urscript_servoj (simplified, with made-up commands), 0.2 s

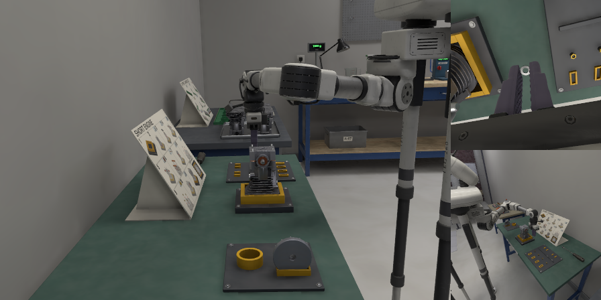R joints -41 99 89 120 82 86 102, 636 -139 964, 1 -1 -100, -1 -100 1, 11. Torso joints 666. Base. Camera 666 1247 1290, 5 -97 -23, -100 -4 -4
servoj([-0.7229, 1.7278, 1.5486, 2.1023, 1.4349, 1.5008, 1.7739])
rq_move(230)
set_torso([0.666])
set_base([0.000, 0.000, 0.0000])

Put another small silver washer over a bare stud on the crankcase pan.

servoj([-0.8523, 1.7593, 1.4734, 2.1189, 1.3674, 1.5488, 1.8761])
rq_move(234)
